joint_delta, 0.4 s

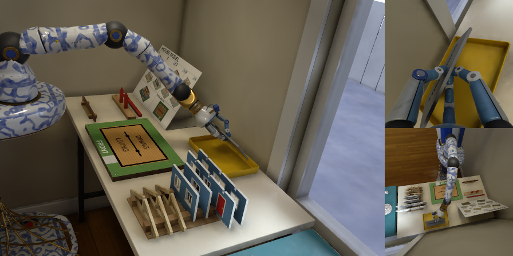R joints 9 73 -11 62 87 -19 91, 774 -292 76, 57 -58 -58, -72 -2 -69, 1, tips 0 -11 146, 5 5 146, -6 5 145. Torso joints 577. Base. Camera -37 -1329 764, 47 75 -46, 87 -47 13

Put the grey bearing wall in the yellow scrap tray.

R508545509448512493483513t500518489i480486484m519488486 B500500500
